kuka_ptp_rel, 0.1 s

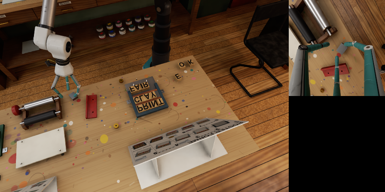R joints 63 132 -118 77 -67 36 36, -97 -853 54, -6 -29 -96, 17 94 -29, 59, tips 0 -36 199, 31 18 199, -31 18 200. Torso joints 429. Base. Camera 559 -1060 839, -32 44 -84, 83 55 -3

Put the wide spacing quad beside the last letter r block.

PTP_REL {A1 -0.12, A2 -0.02, A3 0.05, A4 0.12, A5 -0.03, A6 -0.06, A7 0.15}
GRIP(59.2)
